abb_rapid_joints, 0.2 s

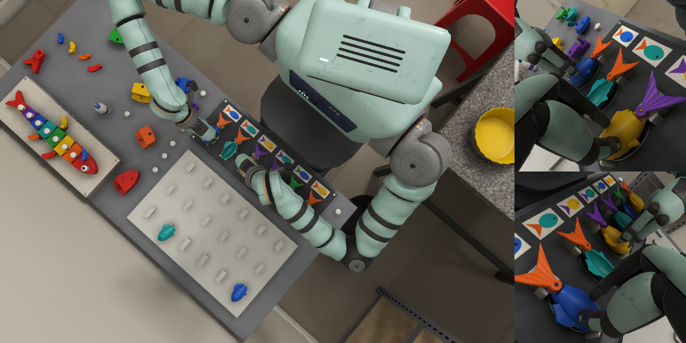R joints 61 86 -78 133 110 -43 -30, 311 -194 846, -4 -1 -100, 1 100 -1, 6, tips 13 25 104, 13 50 105, 6 37 56. L joints 54 29 -60 122 80 -82 23, 308 -54 846, 0 -1 -100, 1 100 -1, 5, tips 12 -27 104, 13 -52 105, 5 -37 56. Torso joints 219. Base. Camera 368 40 1838, -7 -6 -100, -66 75 0
T_ROB_R: MoveAbsJ [60.8,86.3,-77.5,133.2,109.9,-42.6,-30.0], vmax, fine, tool0;
T_ROB_R: g_MoveTo 6.1;
T_ROB_R: Set_thumb [12.6,24.6,104.2];
T_ROB_R: Set_index [13.3,49.5,104.6];
T_ROB_R: Set_middle [5.5,37.0,56.0];
T_ROB_L: MoveAbsJ [54.4,28.9,-60.4,121.5,80.2,-82.1,23.1], vmax, fine, tool0;
T_ROB_L: g_MoveTo 5.0;
T_ROB_L: Set_thumb [11.8,-26.6,103.7];
T_ROB_L: Set_index [13.0,-51.5,105.0];
T_ROB_L: Set_middle [5.3,-36.9,56.2];
Set_torso [218.5];
Set_base [0.0,0.0,0.0];

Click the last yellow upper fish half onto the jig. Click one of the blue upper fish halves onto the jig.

T_ROB_R: MoveAbsJ [60.4,86.2,-77.7,132.9,110.3,-42.6,-30.8], vmax, fine, tool0;
T_ROB_R: g_MoveTo 8.4;
T_ROB_R: Set_thumb [12.6,21.6,104.2];
T_ROB_R: Set_index [12.8,56.5,105.1];
T_ROB_R: Set_middle [5.5,37.1,58.4];
T_ROB_L: MoveAbsJ [54.3,29.0,-60.6,121.2,80.3,-81.9,22.7], vmax, fine, tool0;
T_ROB_L: g_MoveTo 9.0;
T_ROB_L: Set_thumb [12.8,-21.1,104.2];
T_ROB_L: Set_index [13.0,-56.5,105.0];
T_ROB_L: Set_middle [5.3,-36.9,58.8];
Set_torso [216.8];
